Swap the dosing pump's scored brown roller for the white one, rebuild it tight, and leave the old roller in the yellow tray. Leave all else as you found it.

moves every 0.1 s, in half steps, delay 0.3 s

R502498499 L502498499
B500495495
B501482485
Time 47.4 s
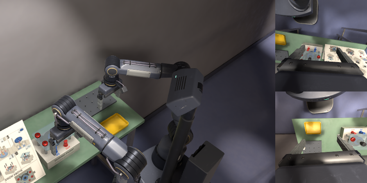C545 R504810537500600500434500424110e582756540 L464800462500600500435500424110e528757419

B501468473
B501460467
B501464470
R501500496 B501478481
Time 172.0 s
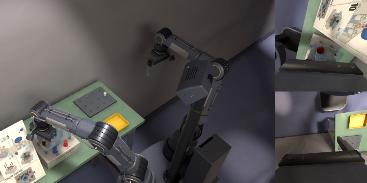C545 R563810602500600500427500432110e627757556 L435838488501600500424501565033e502763450

L502498499500568500500
L502498499
L502498499500504500500
L501498497500492500500
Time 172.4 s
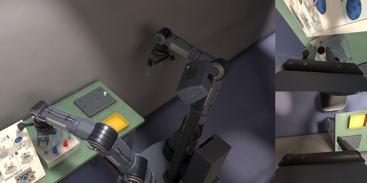C545 R563810602500600500427500432110e627757556 L435838488500600500495500600033e501764449

L501498497500450500500
L501498497500408500500
L501498497500390500500
L502498499500386500500
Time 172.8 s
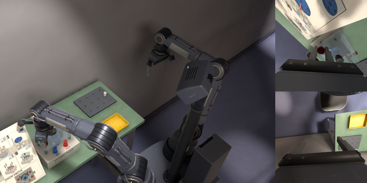C545 R563810602500600500427500432110e627757556 L435838488500600500491500600025e502764449

L502498499498382501500
L500498500500386500500
L501498502500384500500
L499498503500386500500
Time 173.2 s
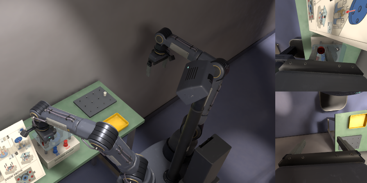C545 R563810602500600500427500432110e627757556 L436838488500600500427500568025e502763450

L498498501500384500500
L496498501500382500500
L496498501500382500500
L494498502501382502500
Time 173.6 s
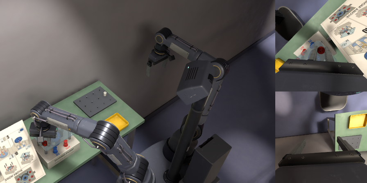C545 R563810602500600500427500432110e626757556 L436838488500600500401500489025e503762451

L494498500501384502500
L494498500501384502500
L493498498501382502500
L493498498499384503500
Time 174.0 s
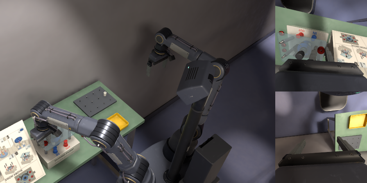C545 R563810602500600500427500432110e626757556 L437838488501600500455500411025e504762453

L492498496499386503500
L492498496499384503500
L492498494499384503500e498502501
L494498494498384501500e498502501
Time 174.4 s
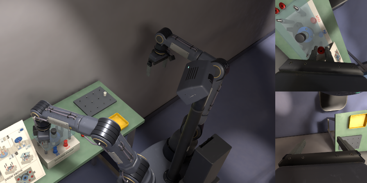C545 R563810602500600500427500432110e626757556 L437838489501600500540500409025e504762454

L494498494498386501500e499500504
L496498493498384501500
L496498493498384501500
L497498492497392499500
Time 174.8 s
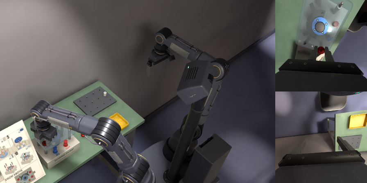C545 R563810602500600500427500432110e626757556 L436838489501600501596500472025e504762454

L497498492497432499500
hold
hold
hold
